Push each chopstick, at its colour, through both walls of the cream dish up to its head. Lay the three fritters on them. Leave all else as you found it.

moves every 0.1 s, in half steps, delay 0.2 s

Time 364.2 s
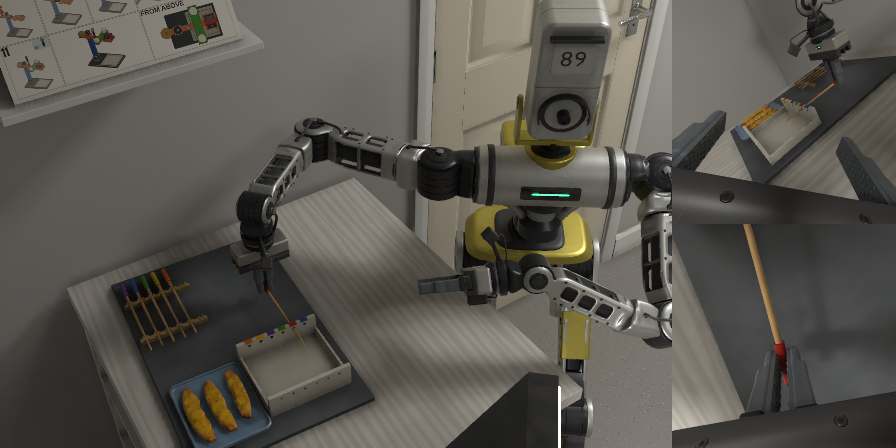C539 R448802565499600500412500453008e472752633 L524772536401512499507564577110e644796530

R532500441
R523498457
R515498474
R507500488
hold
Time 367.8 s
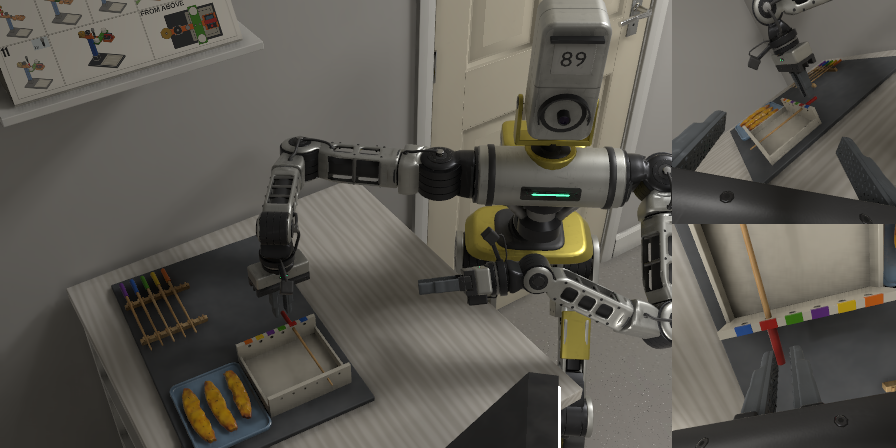C539 R454794547496600499412496453014e467752619 L524772536401512499507564577110e644796530

R415498556493500512500e513502545
R416500554493500512500e515504539
R418500555493500512500e512502537
R418500555493500512500e513500530
R415500556493500512500e511502521
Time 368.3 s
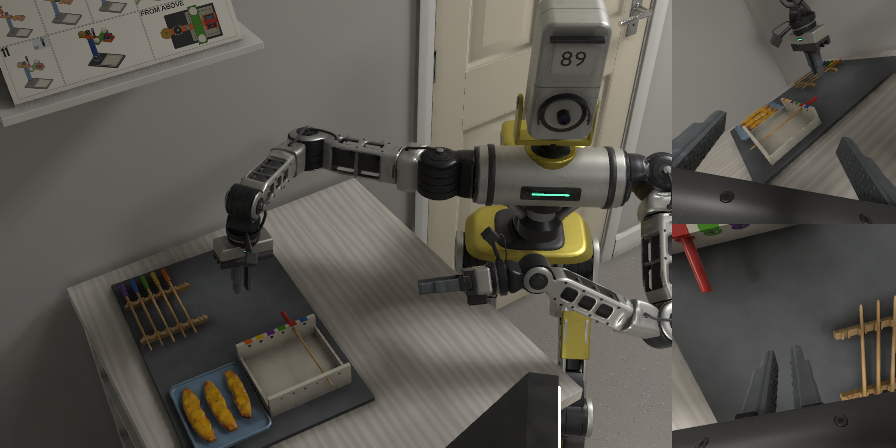C539 R431793562485599493413484454014e471753631 L524772536401512499507564577110e644796530

R416502554493500512500e509508517
R419506554495500514500
R418512555495502514500
R418514555493502512500
R426514547493500512500
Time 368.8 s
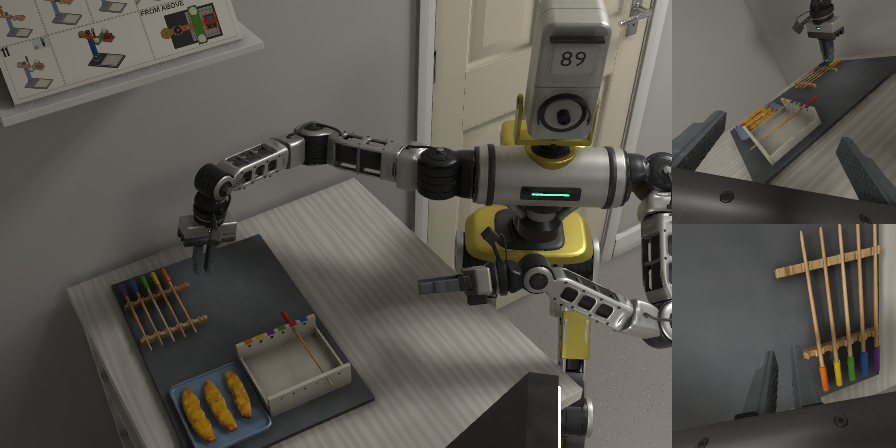C539 R408794578474596487415471455014e473754635 L524772536401512499507564577110e644796530

R445512536496500509500
R467506520498500506500
R487502507
hold
R500500500
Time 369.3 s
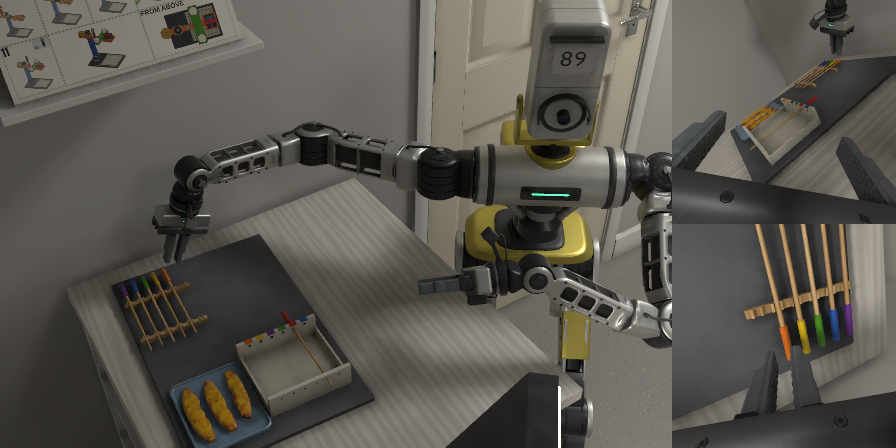C539 R393797588467593483418463457014e472754635 L524772536401512499507564577110e644796530

hold
R498506499e498508496
R494518495
R489530494
R488538493
R486538492
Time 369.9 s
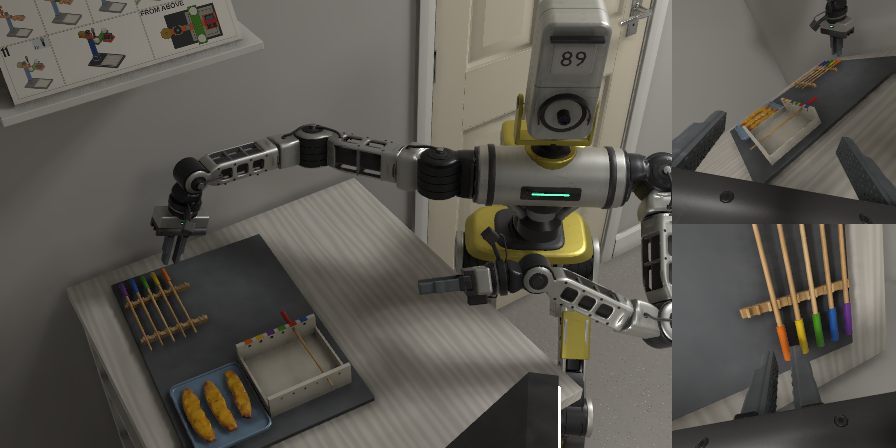C539 R392799588467593483418463457014e472756633 L524772536401512499507564577110e644796530

R488530493
R492522497
R497514498
R498506496
R498502499
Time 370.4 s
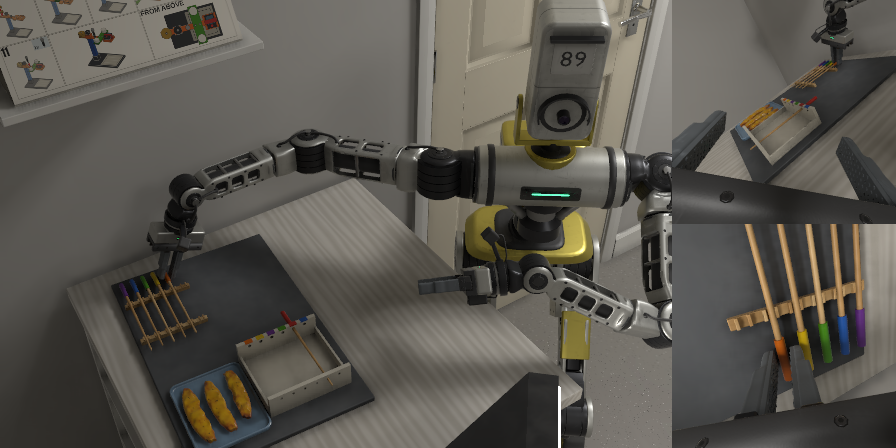C539 R389808586467593483418463457014e470756630 L524772536401512499507564577110e644796530

hold
hold
R500500500500500500486
hold
hold
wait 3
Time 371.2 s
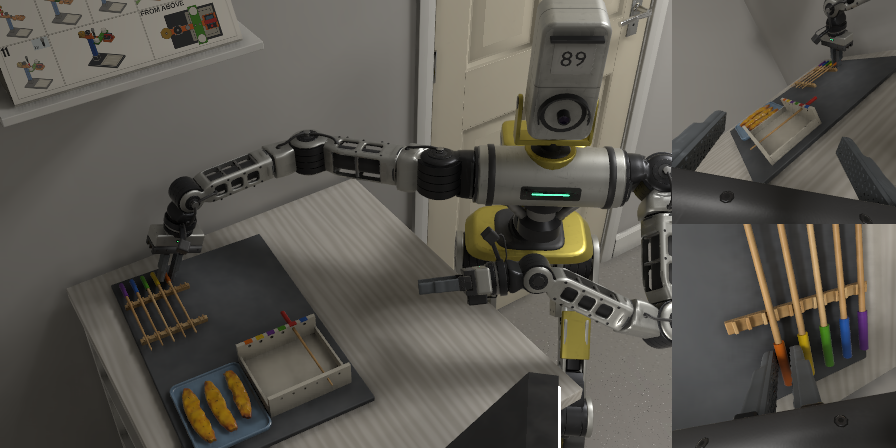C539 R389808586467593483418463457010e470756630 L524772536401512499507564577110e644796530

hold
hold
R500496500
R500488500
R506476499500500497500
R515462494501500496500
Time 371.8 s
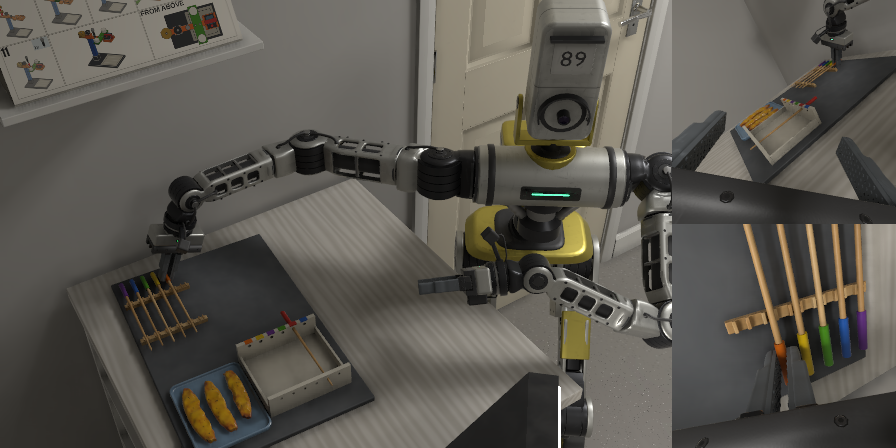C539 R389807586467593483418463457008e470756630 L524772536401512499507564577110e644796530

R532458487506500489500e498496496
R555464477512500481500
R570478468515500474500
R577492465515500471500
R574504466513500473500
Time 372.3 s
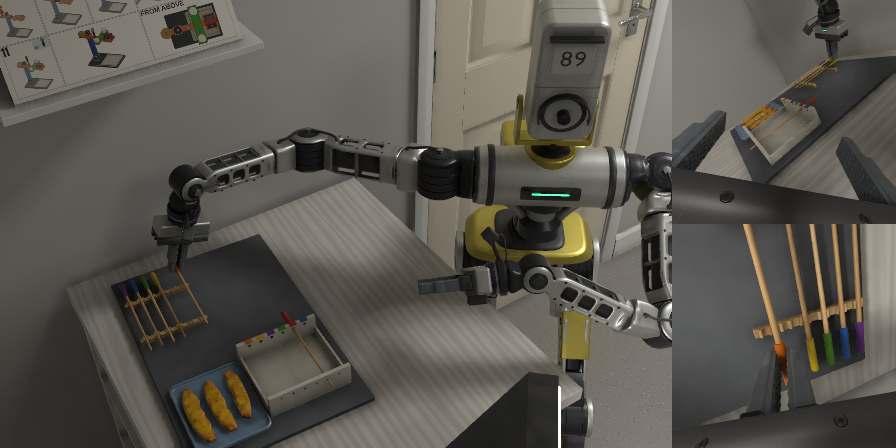C539 R400798581480597490414477454008e470754628 L524772536401512499507564577110e644796530

R566512473513500477500
R549518479509498482500
R530518487507500488500
R515514494503500492500
hold
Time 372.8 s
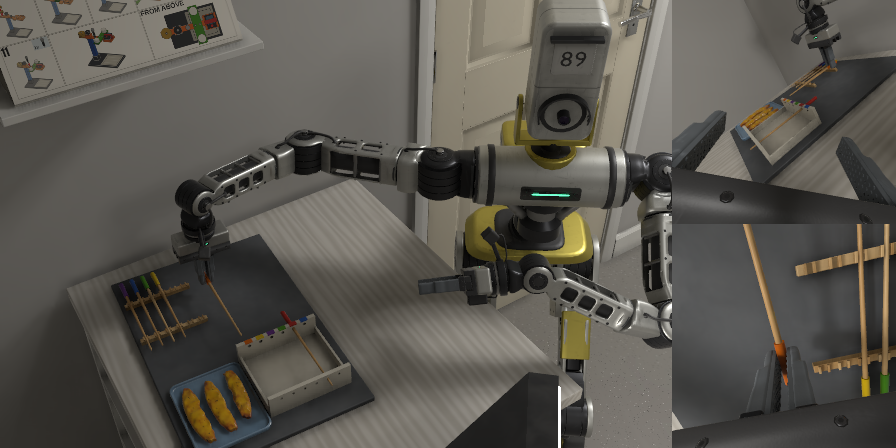C539 R415801574499600500412499453008e468752624 L524772536401512499507564577110e644796530

hold
hold
R505500494
R507502488
R509502484
R510500480
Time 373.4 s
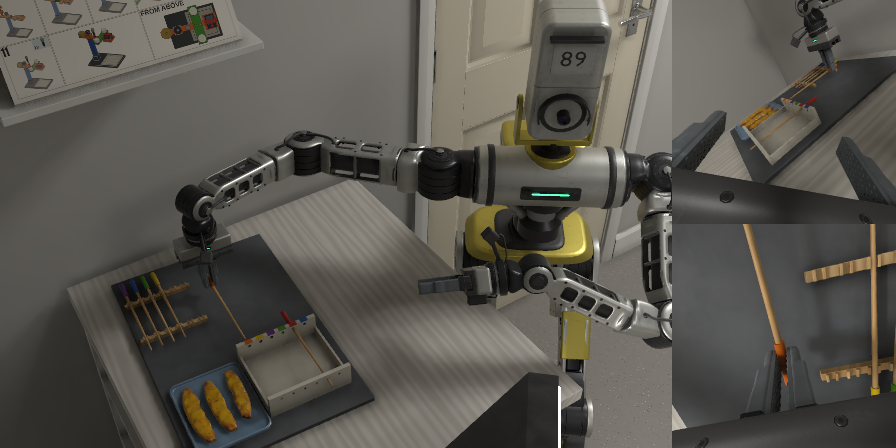C539 R417802573500600500412500453008e468752623 L524772536401512499507564577110e644796530

R518500466
R528500451
R533500437
R537498432
R538500431
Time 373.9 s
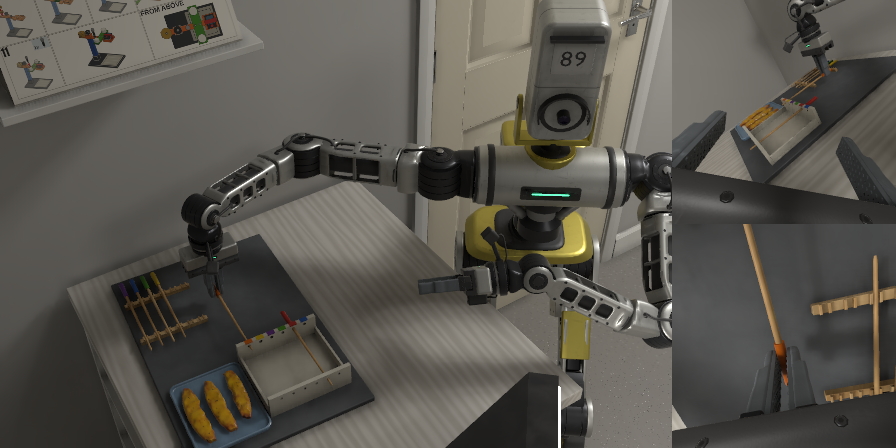C539 R422802564500600500412500453008e467752618 L524772536401512499507564577110e644796530

R538500431
R535500434
R532500441
R523500457
R513500473
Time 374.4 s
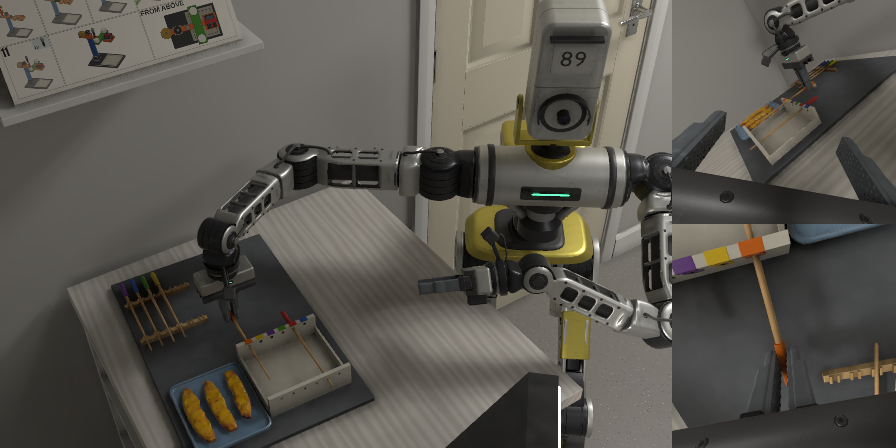C539 R432802545500600501412500453008e465752607 L524772536401512499507564577110e644796530

R506500489
R502500497
hold
hold
hold
hold
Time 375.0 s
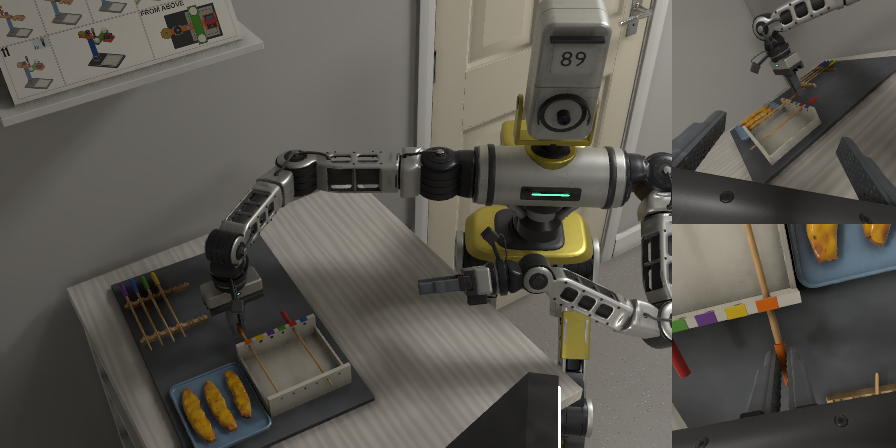C539 R435802540500600500412500453008e465753605 L524772536401512499507564577110e644796530

R499500502
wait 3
R499498502502500501500
hold
R500498500502500501500
hold
hold
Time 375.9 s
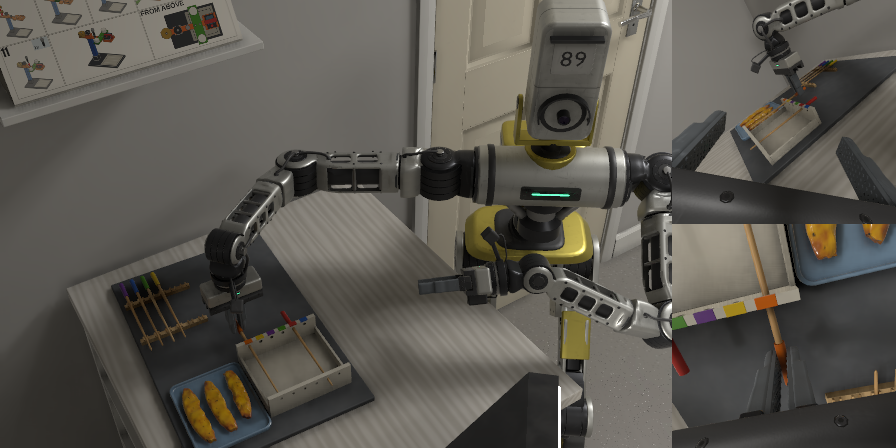C539 R434802540499600501412500453008e465752605 L524772536401512499507564577110e644796530

hold
R504500495
R504500491
R507500488
R509500484
R513500477
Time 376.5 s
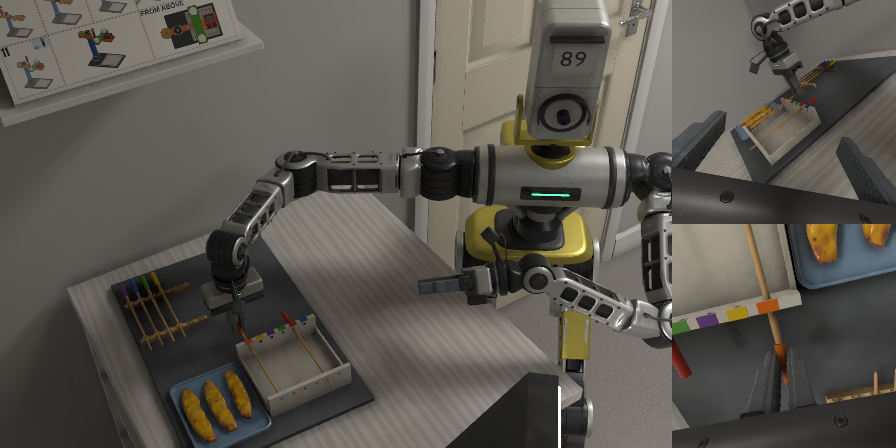C539 R435801539499600502412500453008e465753603 L524772536401512499507564577110e644796530

R515500471
R513500477
R508500486
hold
hold
